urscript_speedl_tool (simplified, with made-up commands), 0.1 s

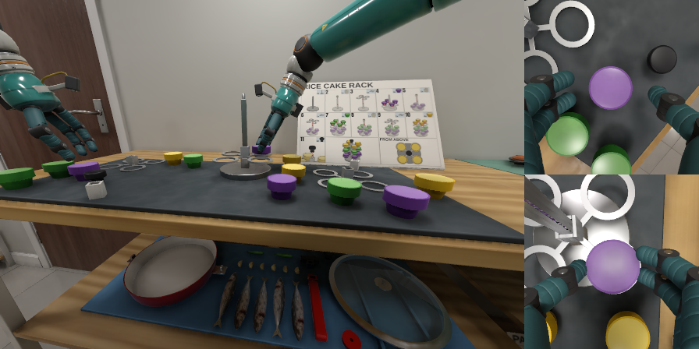R 1 66 470, -45 89 3, 7 0 100, 45, tips 0 -31 145, 12 31 147, -12 31 147. L -404 64 380, 32 94 15, 44 0 -90, 70, tips 0 44 145, 12 -43 147, -12 -43 147. Camera 142, 0 30 95, 100 0 0

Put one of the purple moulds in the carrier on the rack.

right: speedl(in_tool([0.009, 0.007, 0.005, 0.00, 0.00, 0.00]), a=5)
right: rq_move(194)
right: set_thumb([0.000, 0.000, 0.000])
right: set_index([0.000, 0.000, 0.000])
right: set_middle([0.000, 0.000, 0.000])
left: speedl(in_tool([0.000, 0.000, 0.000, 0.00, 0.00, 0.00]), a=5)
left: rq_move(113)
left: set_thumb([0.000, 0.000, 0.000])
left: set_index([0.000, 0.000, 0.000])
left: set_middle([0.000, 0.000, 0.000])
